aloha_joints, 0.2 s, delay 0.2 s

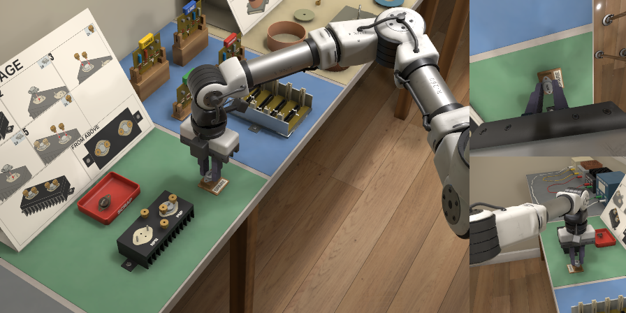R joints 39 99 -98 102 -82 80 -39, 737 102 34, 0 0 -100, -98 -19 0, 19. Torso joints 602. Base. Camera 78 721 984, 49 -51 -71, -72 -70 1
[0.676, 1.735, -1.714, 1.780, -1.436, 1.398, -0.686, 0.17, 0.602, 0.000, 0.000, 0.000]

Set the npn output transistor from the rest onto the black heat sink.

[0.681, 1.764, -1.679, 1.780, -1.401, 1.426, -0.689, 0.00, 0.602, 0.000, 0.000, 0.000]
